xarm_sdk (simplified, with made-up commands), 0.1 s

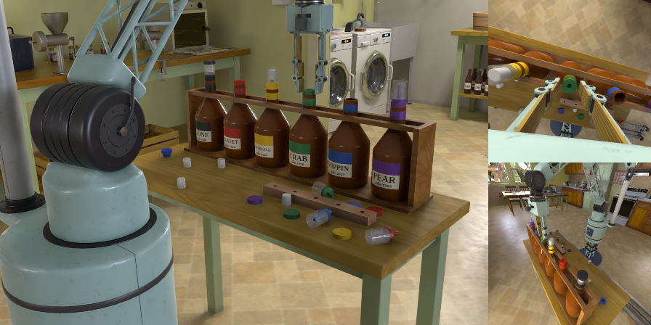R 896 186 299, 1 0 -100, 12 -99 0, 52. Camera -404 -779 586, 68 66 -32, 69 -73 -3
arm.set_servo_cartesian([896.1, 185.7, 299.4, 179.8, -0.3, 6.9])
arm.set_gripper_position(253)

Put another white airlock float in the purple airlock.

arm.set_servo_cartesian([894.1, 185.5, 306.4, 179.8, -0.3, 6.9])
